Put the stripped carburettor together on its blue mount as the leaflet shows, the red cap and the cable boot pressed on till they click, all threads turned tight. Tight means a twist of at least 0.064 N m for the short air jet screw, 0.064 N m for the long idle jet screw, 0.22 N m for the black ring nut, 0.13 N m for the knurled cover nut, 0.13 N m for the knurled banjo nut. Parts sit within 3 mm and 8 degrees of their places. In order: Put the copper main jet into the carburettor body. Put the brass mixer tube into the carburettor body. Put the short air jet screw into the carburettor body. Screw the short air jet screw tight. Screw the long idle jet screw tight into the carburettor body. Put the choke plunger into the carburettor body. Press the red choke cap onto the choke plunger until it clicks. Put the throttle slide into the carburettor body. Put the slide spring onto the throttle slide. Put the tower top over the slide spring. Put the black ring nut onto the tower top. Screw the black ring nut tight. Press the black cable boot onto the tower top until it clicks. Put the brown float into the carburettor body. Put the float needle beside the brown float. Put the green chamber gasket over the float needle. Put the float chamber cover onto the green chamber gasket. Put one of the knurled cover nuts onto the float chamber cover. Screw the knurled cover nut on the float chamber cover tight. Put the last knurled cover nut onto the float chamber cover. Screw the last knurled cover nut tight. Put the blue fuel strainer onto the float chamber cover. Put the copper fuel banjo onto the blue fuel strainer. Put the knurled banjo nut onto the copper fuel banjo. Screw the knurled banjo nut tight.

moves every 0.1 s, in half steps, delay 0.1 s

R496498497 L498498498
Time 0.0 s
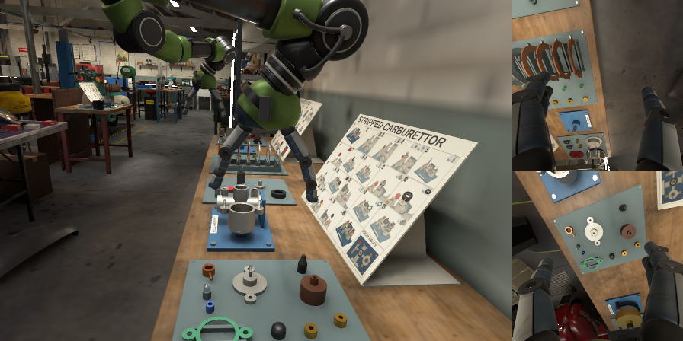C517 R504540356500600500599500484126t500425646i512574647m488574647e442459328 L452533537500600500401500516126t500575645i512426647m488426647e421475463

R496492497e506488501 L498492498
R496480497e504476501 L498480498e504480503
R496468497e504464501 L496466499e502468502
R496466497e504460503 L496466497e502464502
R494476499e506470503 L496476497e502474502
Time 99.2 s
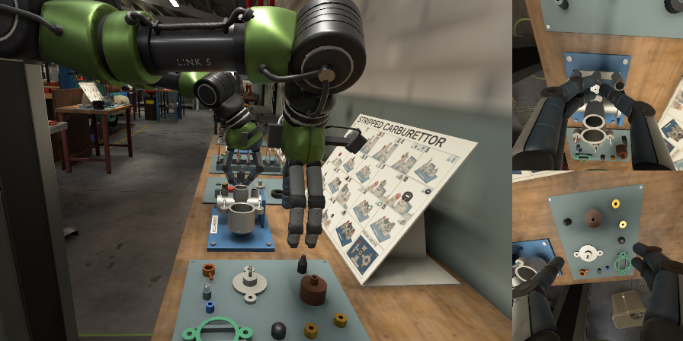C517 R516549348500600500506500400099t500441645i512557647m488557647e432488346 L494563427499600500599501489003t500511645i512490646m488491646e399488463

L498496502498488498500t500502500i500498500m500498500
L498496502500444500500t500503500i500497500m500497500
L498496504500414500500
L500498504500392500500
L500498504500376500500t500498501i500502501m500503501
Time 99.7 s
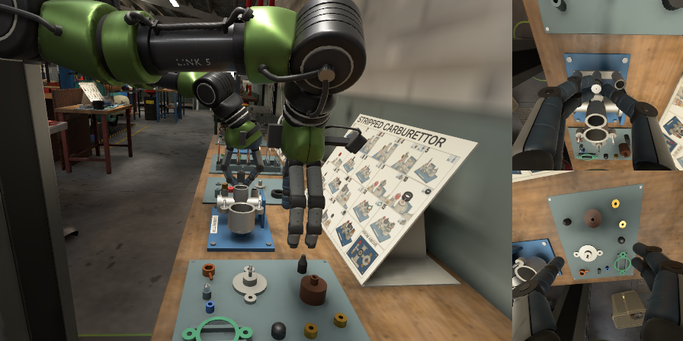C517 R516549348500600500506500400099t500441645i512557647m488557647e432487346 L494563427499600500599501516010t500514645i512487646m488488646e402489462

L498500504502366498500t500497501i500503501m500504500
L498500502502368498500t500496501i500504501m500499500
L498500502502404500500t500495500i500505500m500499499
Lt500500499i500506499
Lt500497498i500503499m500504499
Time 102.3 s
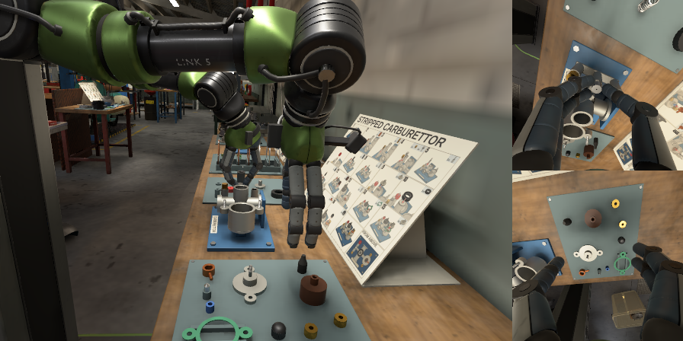C517 R516549348500600500506500400099t500441645i512557647m488557647e432487346 L494563427500600499580501560008t500513645i512489646m488487647e408489459

L498500502502424500500t500501500i500505500m500501500
hold
L498502502t500498499i500502499m500503499
L500502502500516502500t500492497i500505497m500507497
L502502500500562502500t500488495i500508496m500510496
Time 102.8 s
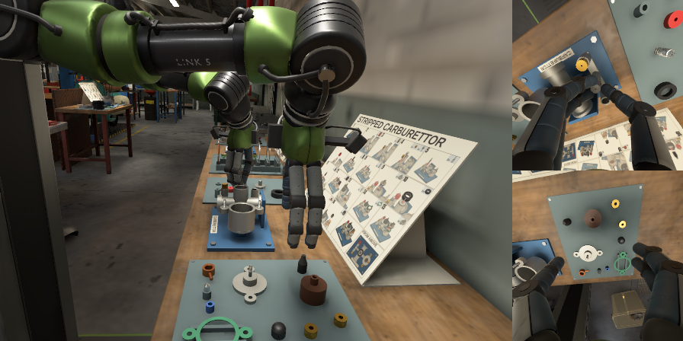C517 R516548348500600500506500400099t500441645i512557647m488557647e432487346 L493563428500600500547500588006t500512645i512491647m488488647e413489456

L502502498500606500500t500487495i500510496m500511496
L500502498500630500500t500489495i500509496m500509496
L500500498498632498500t500489495i500510496m500510496
L498500496498618498500i500509496
L498500496498606498500
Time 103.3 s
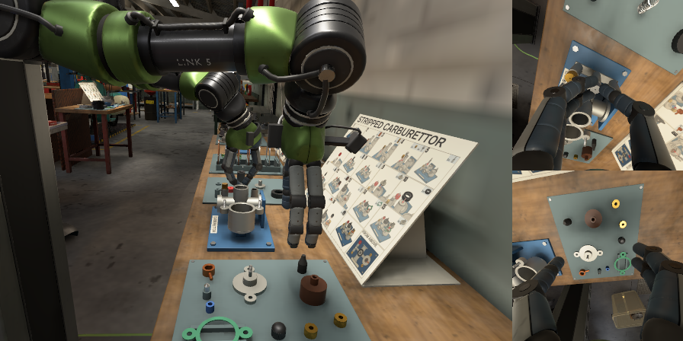C517 R516548348500600500506500400099t500441645i512557647m488557647e432487346 L494563427499600500597501524002t500511645i512493646m488490646e402489462

L498498498498582498500t500494497i500505498m500505498
L498496498498548498500t500499500i500501500m500501500
L498496500498504498500t500501500i500498500m500499500
L498496500500458498500t500502500i500497500m500497500
L498498502500424500500t500503500i500496500m500496500
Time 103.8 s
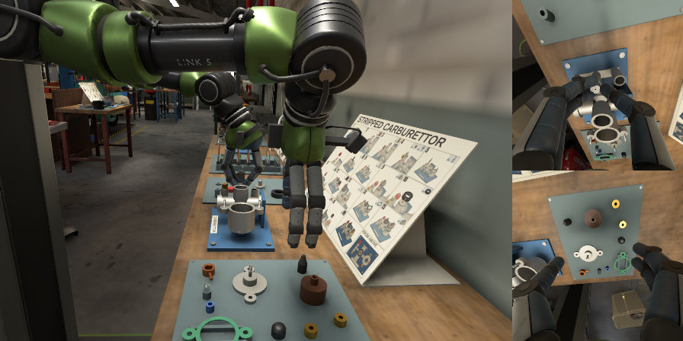C517 R516549348500600500506500400099t500441645i512557647m488557647e432488346 L494563427499600500599500484005t500512645i512492646m488488647e399488463

L498498502500398500500
L498498502500378500500t500501500i500499500m500501500
L498498504502366498500t500496500m500505500
L500498504502362498500i500500501
L500498504504390498500t500496500i500499500m500505500
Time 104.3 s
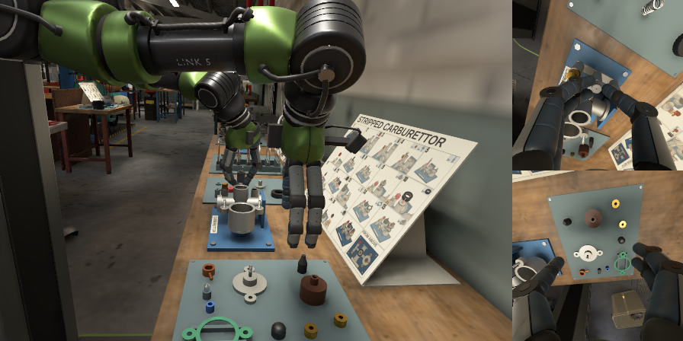C517 R516549348500600500506500400099t500441645i512557647m488557647e432487346 L493563427500600499576501565008t500513645i512488646m488488647e409489459

L498500502502438500500t500498499i500502499m500502499
Lt500494497i500507497m500506497
L496502502t500490495i500511496m500509496
L498500502500528502500t500493497i500507498m500506498
L500500500500576502500i500507498m500506498
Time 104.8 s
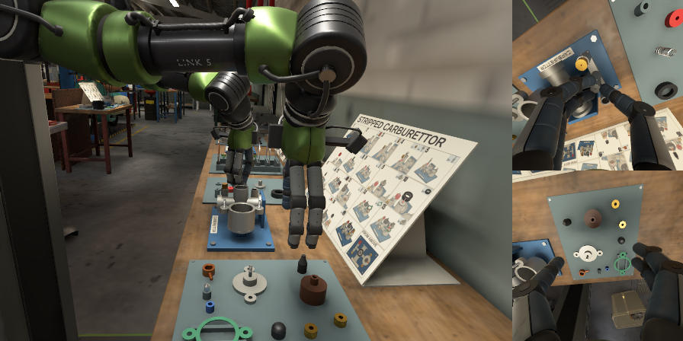C517 R516549348500600500506500400099t500441645i512557647m488557647e432488346 L494563427500600500547500588004t500511644i512490646m488490646e413489457

L500500500500616500500m500505498
L498500498500634498500t500493497i500508497
L498500498500628498500t500491496i500509496m500506497
L498500498500614498500t500490496i500509496m500507497
L498500500498602498500t500489495
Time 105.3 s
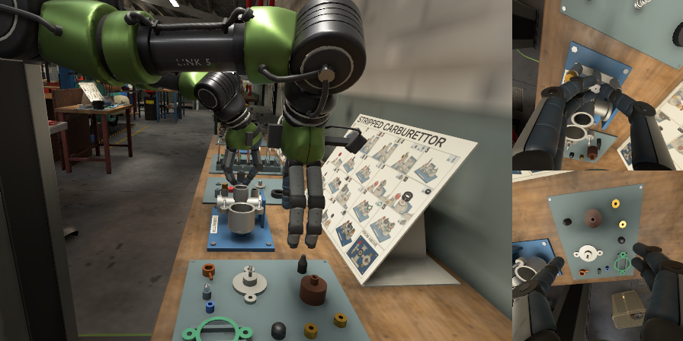C517 R516548348500600500506500400099t500441645i512557647m488557647e432488346 L494563427498600500598501519003t500511645i512490646m488491646e402489463

L500498500498574496500
L500498500498540496500
hold
hold
hold
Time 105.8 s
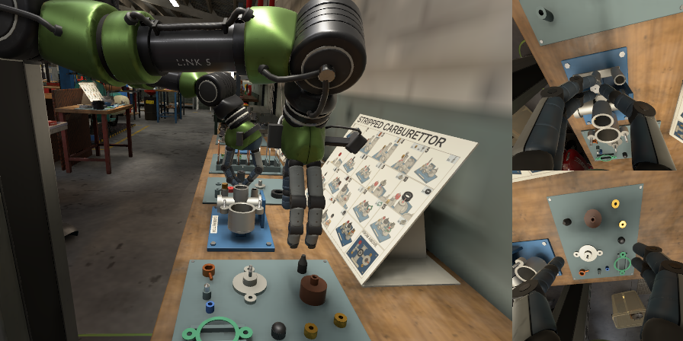C517 R516548348500600500506500400099t500441645i512557647m488557647e432488346 L494563427500600500598500478003t500511644i512490646m488491646e399488463

Lt500491496
L498496502500494500500t500496499i500504499m500503499
L498494502500466500500t500501500i500499500m500499500
L498496504500434500500t500502500i500498500m500498500
L498498504500406500500t500502500i500497500m500497500
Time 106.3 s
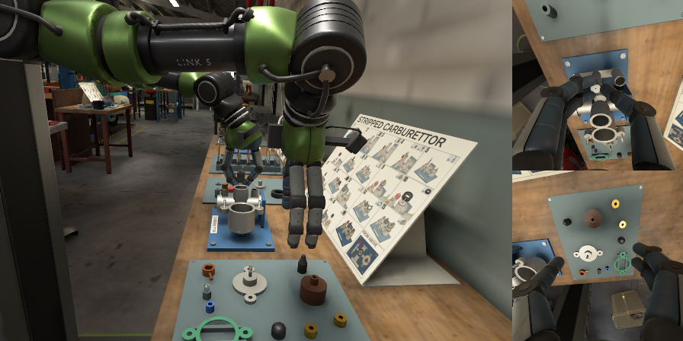C517 R516549348500600500506500400099t500441645i512557647m488557647e432487346 L494563427499600500600501497007t500513645i512489646m488489646e400488463

L498498504500386500500
L498498504500372500500t500501500i500504500m500499500
L498498504502364498500i500504500
L498498502502376498500t500501500i500504500
L500498502502420500500t500501501i500504500
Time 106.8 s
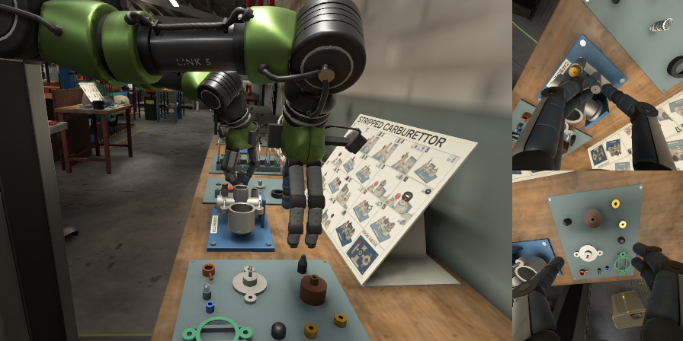C517 R516549348500600500506500400099t500441645i512557647m488557647e432487346 L493563428501600499560500580009t500515645i512490646m488487647e410489458

L500500500502464502500t500501501i500505500
L498502500500490502500t500498499i500502499m500503499
L500502500500512500500t500492497i500505497m500507498
L502502500498558500500t500488495i500508495m500510496
L502502498500604502500
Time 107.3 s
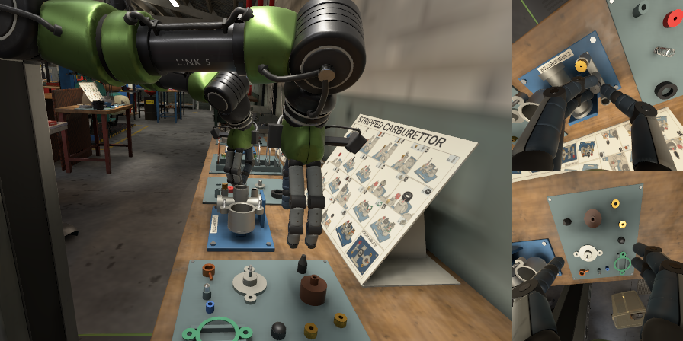C517 R516549348500600500506500400099t500441645i512557647m488557647e432487346 L493563428500600500556500583003t500511644i512492646m488488646e412489457

L500502498500630502500i500509496m500509496
L500500496498634500500m500509497
L500500496498620498500i500508497
L500500496498606496500t500491496m500508497
L500498498498584496500t500495498i500505499m500504499
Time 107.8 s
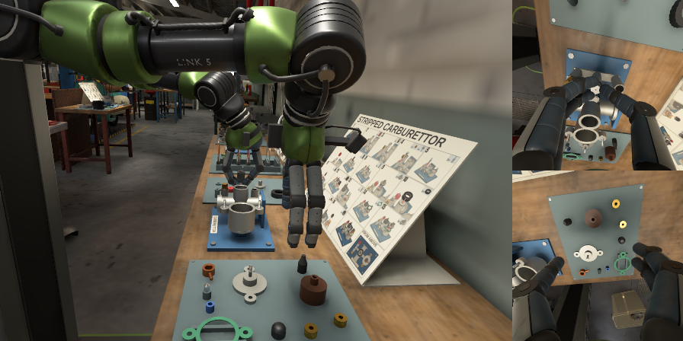C517 R516548348500600500506500400099t500441645i512557647m488557647e432487346 L494563427499600501600501501003t500511644i512493645m488489646e401489463

L500496498498552498500t500499500i500501500m500501500
L498496498498510498500t500501500i500499500m500499500
L498496500500462500500t500502500i500498499m500498499
L498498502500426500500t500502500
L498498502500398500500
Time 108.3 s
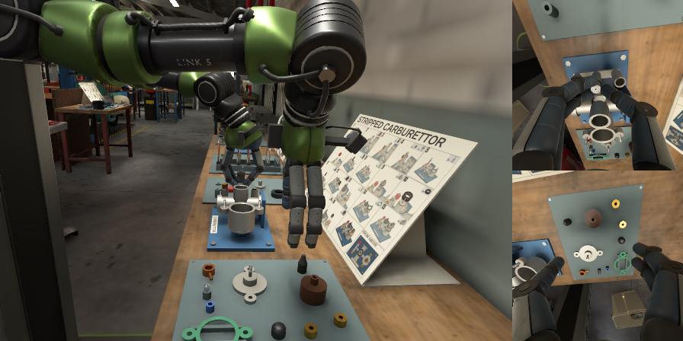C517 R516549348500600500506500400099t500441645i512557647m488557647e432488346 L494563427499600500600501500007t500514644i512491645m488487646e400489463

L498498502500380498500
L498498504502366498500t500498501i500497501m500502501
L500498504502362498500t500503501
L500498504502386498500m500503501
L500498504502432500500m500504501
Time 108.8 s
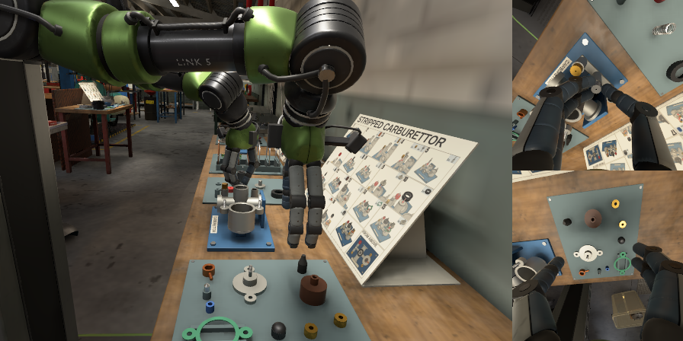C517 R516549348500600500506500400099t500441645i512557647m488557647e432487346 L494563427500600499557501582011t500516645i512488646m488488647e411489458

L498500502t500496499i500501500m500501499
L498500502502492500500t500491497i500505498m500504497
L498500502502524500500t500487495i500509497m500508496
L500500500500572500500
L500500500500612500500m500508497
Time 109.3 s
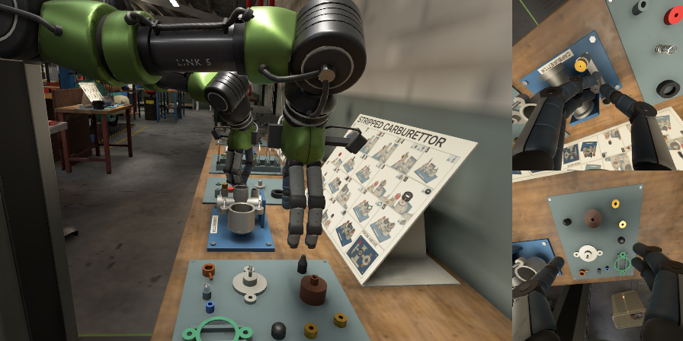C517 R516549348500600500506500400099t500441645i512557647m488557647e432488346 L494563427499600500561501579003t500511643i512491645m488490646e411489458

L500500498500632500500t500491497
L500498498500628498500
L500498498498616498500
L498500498498602498500
L498498498498576496500t500496498i500503499m500503499
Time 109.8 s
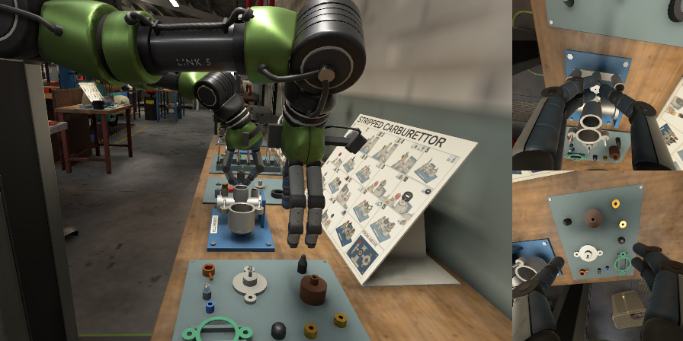C517 R516549348500600500506500400099t500441645i512557647m488557647e432488346 L494563427498600500600502496003t500511644i512491645m488491646e401489463

L498496500t500501500i500500499m500500499
L498494502498494498500t500502500i500498500m500499500
L498496502500448500500t500502500i500498500m500498500
L498496502500418500500
L500498504500394500500
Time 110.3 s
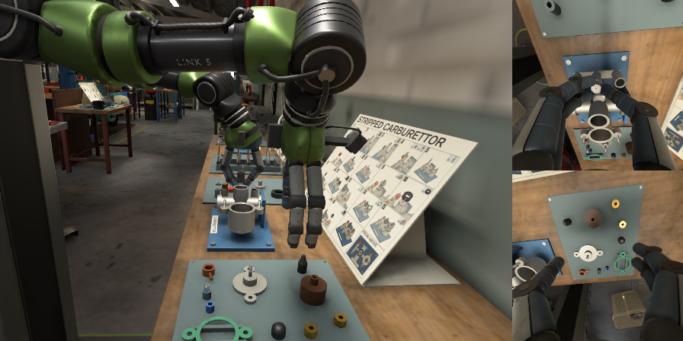C517 R516548348500600500506500400099t500441645i512557647m488557647e432487346 L494563427499600500600501506008t500514644i512489646m488488646e400489463

L500498504500376500500t500503501i500500501m500501501
L498500504502366500500i500503501m500503501
L498500502502366498500m500499500
L498500502502400498500i500505500
L498500502502446500500t500499500i500501500m500503499
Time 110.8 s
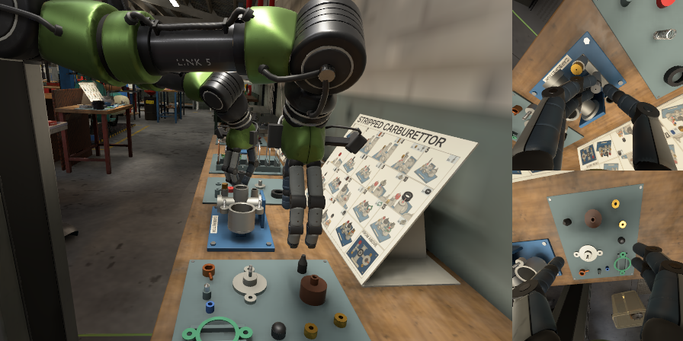C517 R516549348500600500506500400099t500441645i512557647m488557647e432487346 L493563428501600499553500585011t500517645i512491647m488487647e412489457

Lt500494498i500504498m500508498
Lt500489496i500507496m500511496
Lt500489496i500508496m500512496
L500500502500504502500i500508497m500512496
L502500500500540502500i500508497
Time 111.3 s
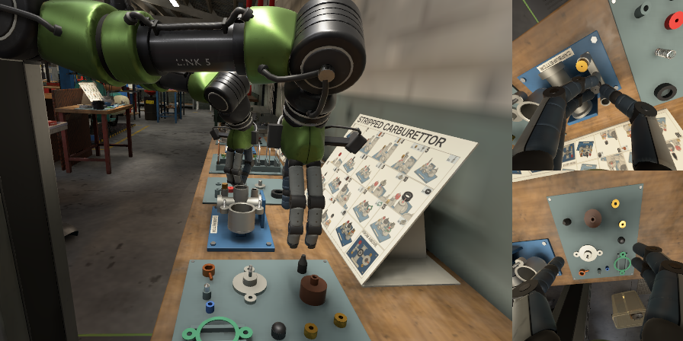C517 R516549348500600500506500400099t500441645i512557647m488557647e432488346 L493563428500600500546500589003t500511643i512493646m488489647e413489456

L502500500500588500500
L502500498498622500500t500492497
L502500498498636500500
L500500498500626498500
L500500496500612496500
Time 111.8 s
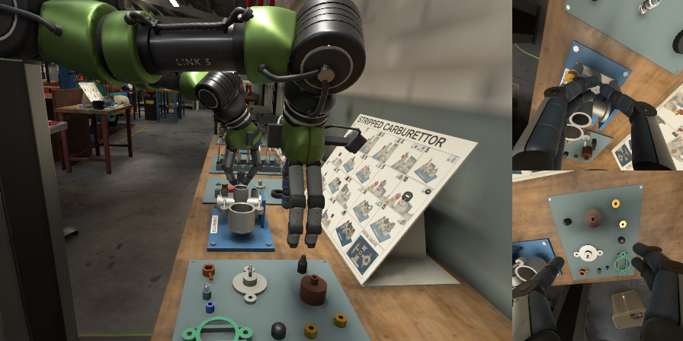C517 R516548348500600500506500400099t500441645i512557647m488557647e432487346 L494563427498600500597502524002t500512644i512494645m488490647e403489462

L500500496498598498500t500493497i500505498m500509497
L500498498498566498500t500497499i500502499m500503499
L500496498498530498500t500501500i500499500m500499500
L498496500498480498500t500502500i500498500m500498500
L498496500500438500500t500503500i500497500m500498500
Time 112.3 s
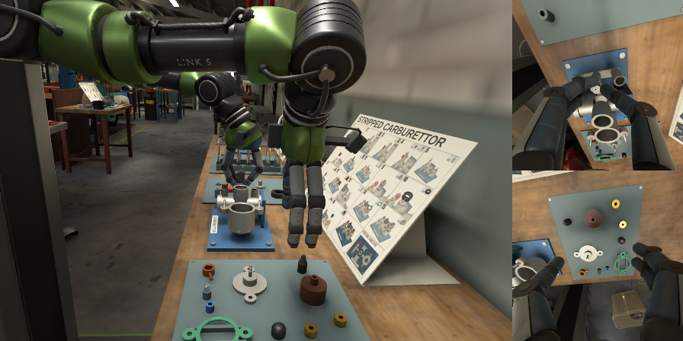C517 R516549348500600500506500400099t500441645i512557647m488557647e432488346 L494563427499600500599501484006t500513644i512492646m488488647e399488463

L498498502500408500500
L498498502500386500500
L500498504500372498500t500499502i500498501m500506500
L500498504502364498500
L498498504504372498500t500497501m500507499
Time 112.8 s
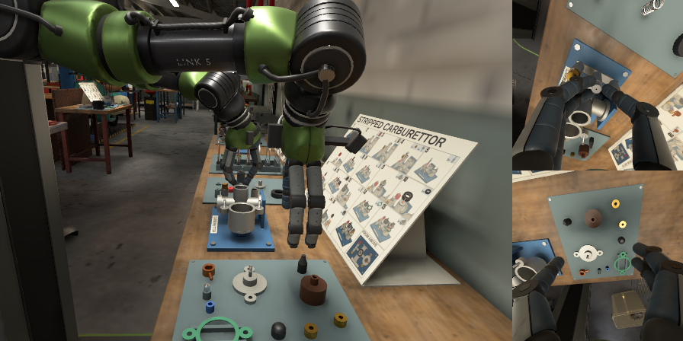C517 R516548348500600500506500400099t500441645i512557647m488557647e432488346 L494563427500600498576501565008t500514646i512489647m488489648e407489460

L498498504504412500500t500495500m500501499
L498500504t500497500
Lt500495498i500505498m500508497
L498502502500508500500t500493496i500508497m500512496
L498502500500552500500t500492496i500508497
